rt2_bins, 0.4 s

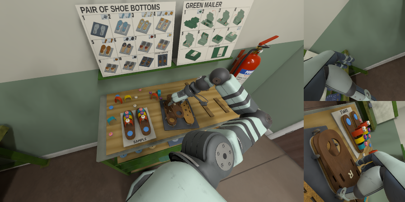R 310 -413 977, 23 -15 -96, 51 86 -2, 40, tips 13 5 105, 13 77 107, 5 38 53, -8 36 47. L 449 356 1106, 0 0 -100, -100 0 0, 81, tips 13 10 103, 18 -89 104, 3 -89 105, -11 -90 102. Base. Head -41 49. Camera 111 -53 1454, 49 -43 -76, -66 -75 0

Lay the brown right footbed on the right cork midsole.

0 90 85 115 123 122 113 177 128 128 128 128 128 128 128 128 128 128 128 128 128 128 128 128 128 128 0 128 128 128 128 128 128 128 128 128 128 128 128 128 128 128 128 128
